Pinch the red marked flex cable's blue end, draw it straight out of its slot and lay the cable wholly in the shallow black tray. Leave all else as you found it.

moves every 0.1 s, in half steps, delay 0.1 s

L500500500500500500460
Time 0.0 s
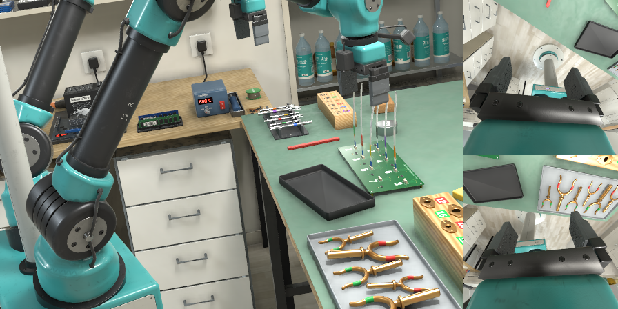C522 R555628614499600500543500410094 L506622741501600500542499409094

L503506497500500500460
L508516491499502498460
L519532480501506496460
L530552466503508495460
L539570455502510493460
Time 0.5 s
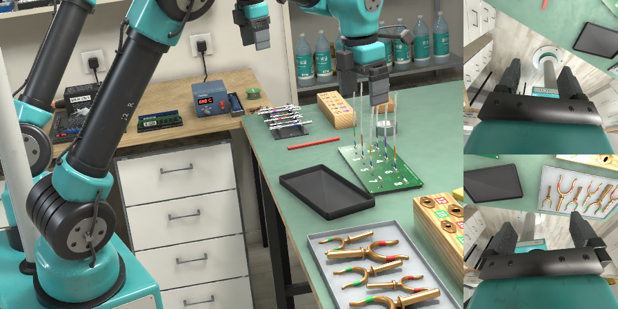C522 R555628614499600500543500410094 L509627738503600500540499408062

L546580449502512491500
L550584448504512491500
L552588448503512489500
L554588449503512489500
L555588451503514489500
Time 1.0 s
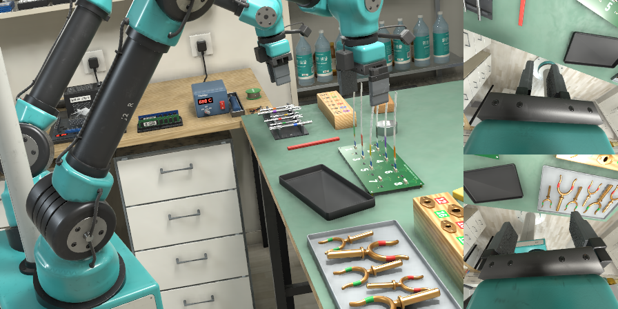C522 R555628614499600500543500410094 L522650724511599502530499404026

L557588451503514489500
L558586454503514489500
L563586457503516489500
L566586462502516487500
L566582469501512489500
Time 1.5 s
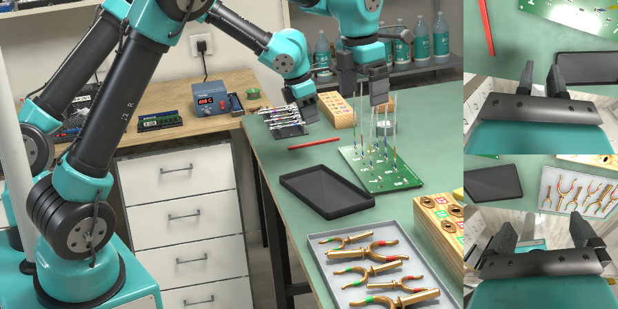C522 R555628614499600500543500410094 L538674711521598503516500401026

L564576477502508491500
L559564487503506495500
L548548494
L535532498
L523520500
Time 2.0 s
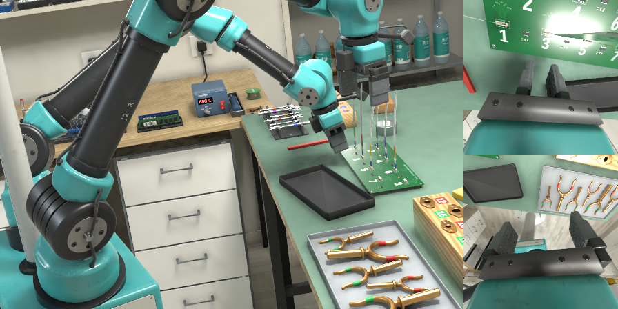C522 R555628614499600500543500410094 L553692707525597503510500400026

L513510502
hold
hold
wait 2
L506500498
L514502498
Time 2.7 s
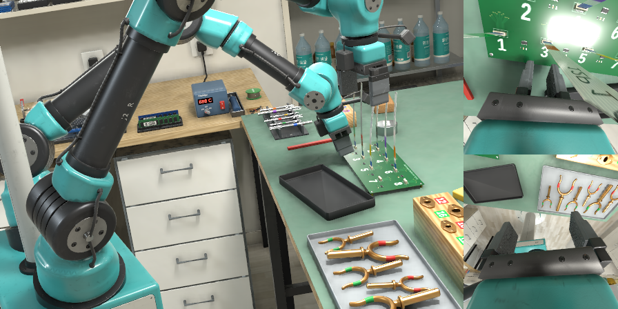C522 R555628614499600500543500410094 L556694707525597503510500400026

L523510500
L529514500500498500500
L523518500
L516518499
L508514500
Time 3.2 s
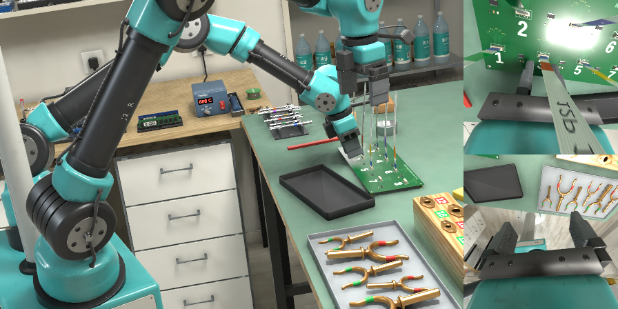C522 R555628614499600500543500409094 L561696707525597503511500401026

L504508501
hold
L500502500
hold
hold
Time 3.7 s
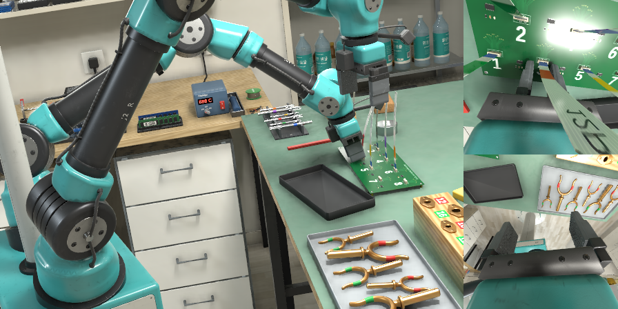C522 R555628614499600500543500410094 L563698707526597503511500401026

hold
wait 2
L500500500500500500492
hold
hold
L500500500500500500492
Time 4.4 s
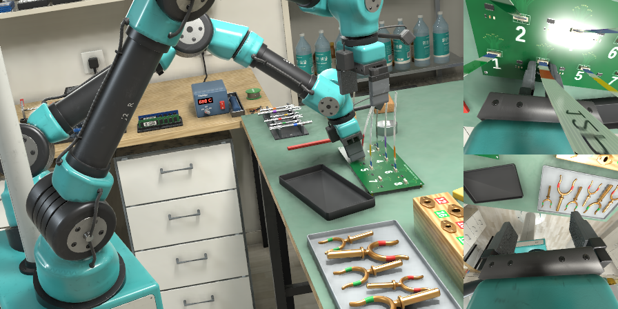C522 R555628614499600500543500410094 L563698707526597503511500401018

hold
L500500500500500500495
hold
L500500500500500500495
hold
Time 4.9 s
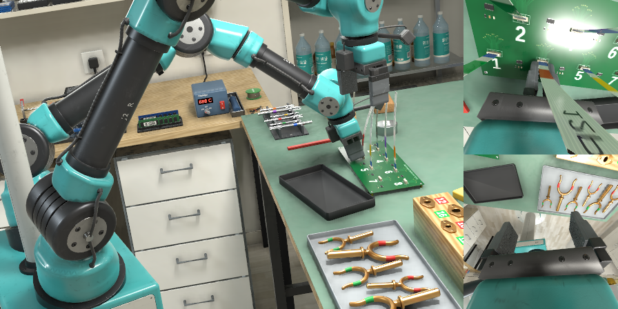C522 R555628614499600500543500410094 L563698707526597503511500401012

hold
L500492500
L500482500
L500470500
L500472500
L500480500
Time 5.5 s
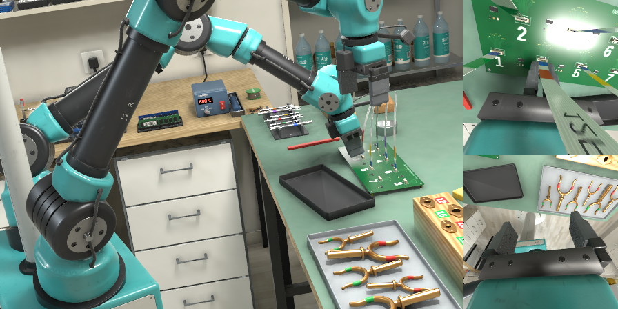C522 R555628614499600500543500410094 L563695707526597503511500401012

L500488500
hold
hold
hold
hold
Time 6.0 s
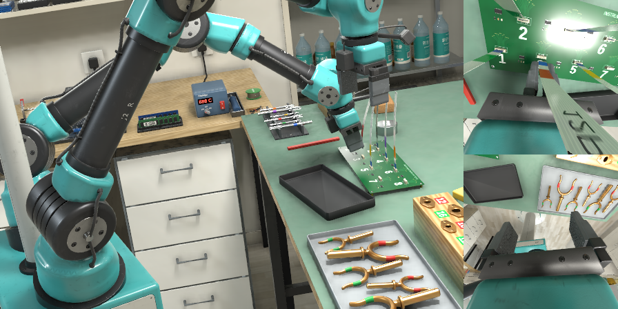C522 R555628614499600500543500410094 L563692707526597503511500401012

L487498499
L474494495500498500500
L465490487498486501500
L461490480500474500500
L462492476500466500500
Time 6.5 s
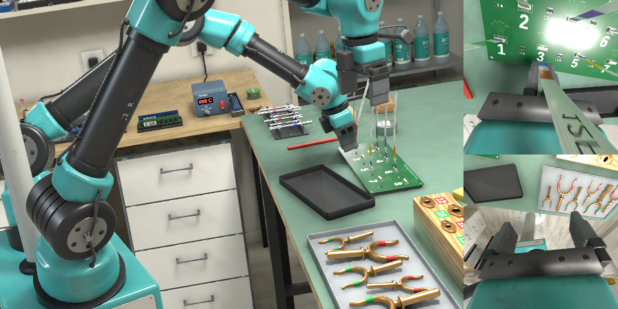C522 R555628614499600500543500410094 L558691706525597504515500401012

L466492470500462500500
L469492463499458502500
L470492459496456507500
L472492452490452515500
L476488445484450523500
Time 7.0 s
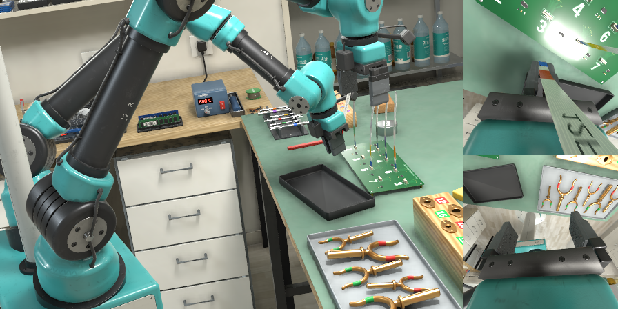C522 R555628614499600500543500410094 L548689697520597511550500414012

L481490441478452525500
L485492440476452524500
L489494439474450520500
L492494436474450518500
L496496435471450515500
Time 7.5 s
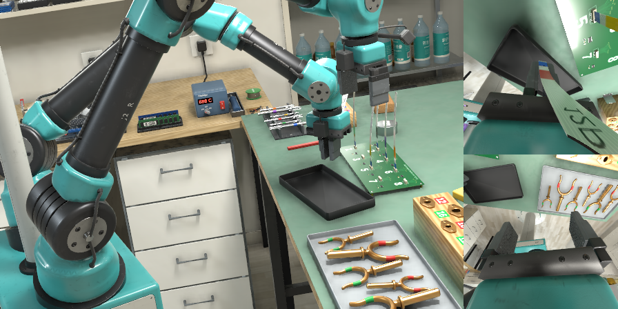C522 R555628614499600500543500410094 L543686680498600496584500446012

L498498436470450511500
L501498437469450507500
L503500439468450505500
L506502442466450504500
L507504446466452499500
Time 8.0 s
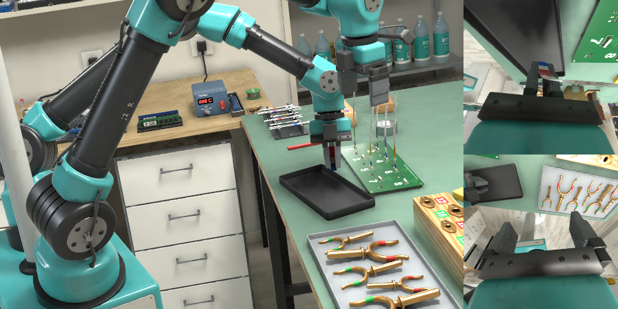C522 R555628614499600500543500410094 L543686663497594466600500492012

L506508448467450495500
L507510452467452493500
L506514455464468490500
L504518455463484488500
L504522463465494487500
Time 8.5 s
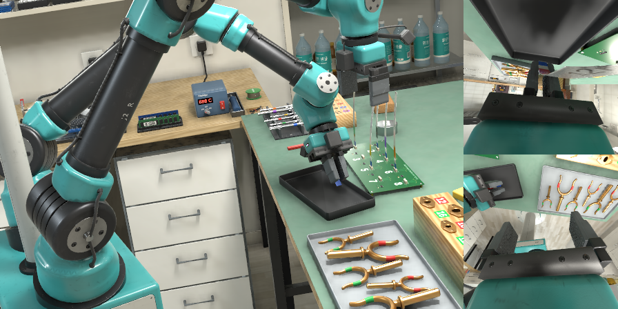C522 R555628614499600500543500410094 L544688649520579442594500533012

L503522474467498487500
L501522483474500489500
L502522491481500491500
L503520495488500495500
L502516499
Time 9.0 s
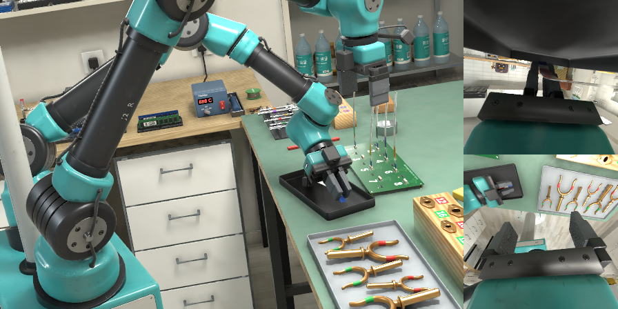C522 R555628614499600500543500410094 L545694642529559424593500536012

hold
hold
hold
L500500500502500499514
hold
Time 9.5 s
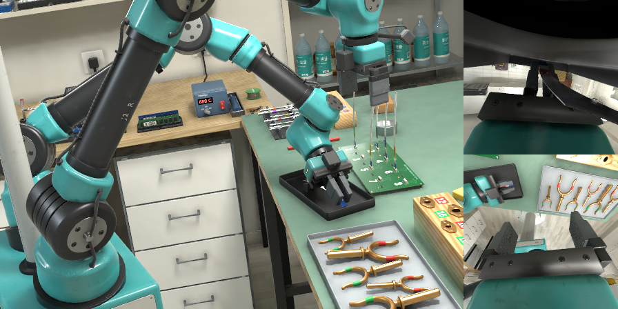C522 R555628614499600500543500410094 L545696642529557423593500536012

hold
hold
L500494500
L500480500
L500456500
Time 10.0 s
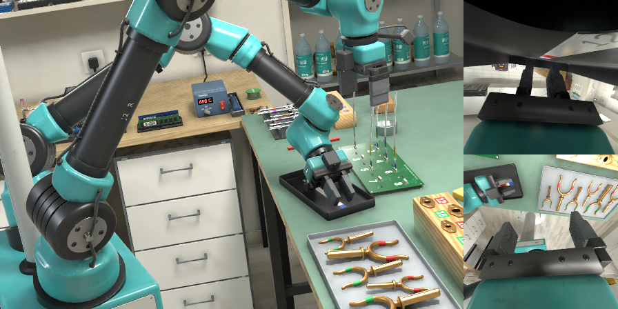C522 R555628614499600500543500410094 L545695642529558424593500536026

L500428500
L500414500
L500414500
L500428500
L500450500
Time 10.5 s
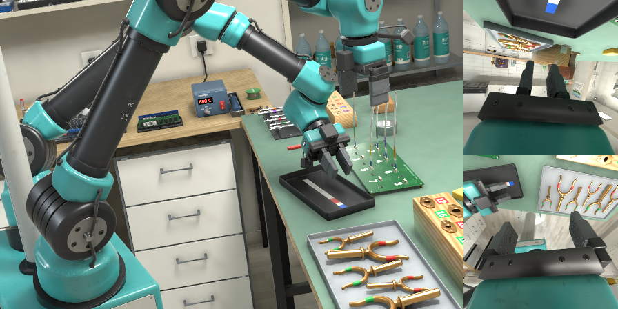C522 R555628614499600500543500410094 L545677642530558424593500536026

L500474500
hold
hold
hold
hold
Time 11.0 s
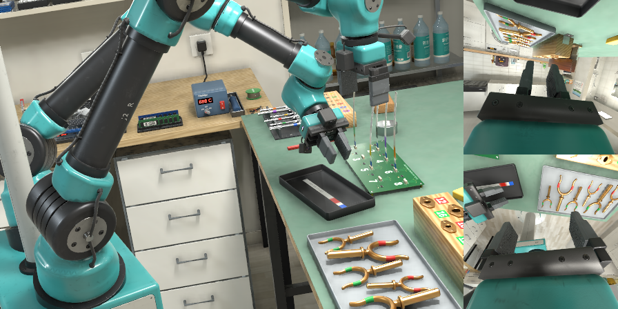C522 R555628614499600500543500410094 L545670642529558424593500536026

hold
hold
hold
hold
hold
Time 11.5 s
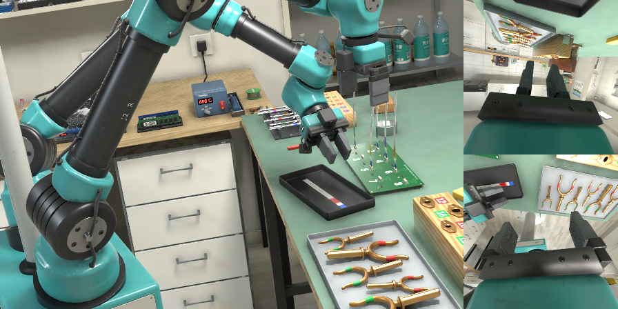C522 R555628614499600500543500410094 L545670642529557424593500536026

done
